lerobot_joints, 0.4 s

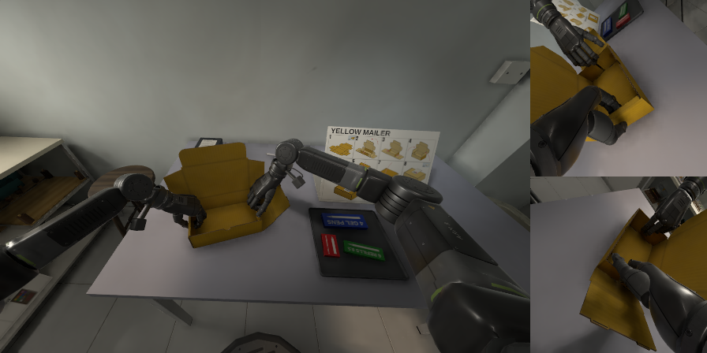R joints 78 37 -73 83 92 -77 -50, 519 -154 60, 2 -23 -97, -3 97 -23, 0, tips 65 95 79, 23 80 105, 5 84 111, -14 78 106, -32 69 91. L joints 72 38 -72 85 96 -65 -50, 512 115 37, 3 3 -100, -3 100 3, 4, tips 17 -34 122, 22 -53 122, 6 -54 120, -10 -43 53, -22 -42 51. Torso joints 219. Base. Head -15 36. Camera 128 -21 563, 72 -21 -66, -25 -97 3
{"right_j1.pos": 77.8, "right_j2.pos": 36.8, "right_j3.pos": -73.4, "right_j4.pos": 82.8, "right_j5.pos": 92.2, "right_j6.pos": -77.1, "right_j7.pos": -50.3, "right_grip.pos": 0, "right_thumb_x.pos": 64.7, "right_thumb_y.pos": 95.4, "right_thumb_z.pos": 79.4, "right_index_x.pos": 23.1, "right_index_y.pos": 80.0, "right_index_z.pos": 104.8, "right_middle_x.pos": 4.7, "right_middle_y.pos": 84.1, "right_middle_z.pos": 110.9, "right_ring_x.pos": -13.5, "right_ring_y.pos": 78.1, "right_ring_z.pos": 106.1, "right_little_x.pos": -31.6, "right_little_y.pos": 69.0, "right_little_z.pos": 91.4, "left_j1.pos": 71.6, "left_j2.pos": 37.9, "left_j3.pos": -71.5, "left_j4.pos": 85.2, "left_j5.pos": 95.7, "left_j6.pos": -65.3, "left_j7.pos": -50.1, "left_grip.pos": 4, "left_thumb_x.pos": 16.9, "left_thumb_y.pos": -34.3, "left_thumb_z.pos": 121.8, "left_index_x.pos": 22.2, "left_index_y.pos": -53.5, "left_index_z.pos": 122.1, "left_middle_x.pos": 5.7, "left_middle_y.pos": -53.7, "left_middle_z.pos": 120.4, "left_ring_x.pos": -9.6, "left_ring_y.pos": -43.1, "left_ring_z.pos": 53.1, "left_little_x.pos": -22.1, "left_little_y.pos": -41.9, "left_little_z.pos": 50.5, "t1.pos": 218.6, "forward.pos": 0.0, "left.pos": 0.0, "turn_left.pos": 0.0, "pan.pos": -14.6, "tilt.pos": 35.6}

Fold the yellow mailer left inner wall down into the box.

{"right_j1.pos": 78.1, "right_j2.pos": 36.6, "right_j3.pos": -74.2, "right_j4.pos": 83.0, "right_j5.pos": 91.5, "right_j6.pos": -78.2, "right_j7.pos": -49.7, "right_grip.pos": 0, "right_thumb_x.pos": 64.6, "right_thumb_y.pos": 96.1, "right_thumb_z.pos": 79.7, "right_index_x.pos": 25.0, "right_index_y.pos": 81.9, "right_index_z.pos": 106.1, "right_middle_x.pos": 4.7, "right_middle_y.pos": 83.9, "right_middle_z.pos": 110.9, "right_ring_x.pos": -13.6, "right_ring_y.pos": 80.0, "right_ring_z.pos": 106.1, "right_little_x.pos": -31.6, "right_little_y.pos": 68.9, "right_little_z.pos": 91.4, "left_j1.pos": 68.2, "left_j2.pos": 39.5, "left_j3.pos": -67.1, "left_j4.pos": 84.5, "left_j5.pos": 102.8, "left_j6.pos": -64.2, "left_j7.pos": -55.5, "left_grip.pos": 0, "left_thumb_x.pos": 16.9, "left_thumb_y.pos": -33.6, "left_thumb_z.pos": 121.7, "left_index_x.pos": 22.2, "left_index_y.pos": -54.9, "left_index_z.pos": 122.0, "left_middle_x.pos": 5.7, "left_middle_y.pos": -55.1, "left_middle_z.pos": 120.4, "left_ring_x.pos": -9.5, "left_ring_y.pos": -43.0, "left_ring_z.pos": 53.8, "left_little_x.pos": -21.7, "left_little_y.pos": -42.0, "left_little_z.pos": 50.6, "t1.pos": 217.6, "forward.pos": 0.1, "left.pos": -0.2, "turn_left.pos": -0.1, "pan.pos": -14.5, "tilt.pos": 35.6}
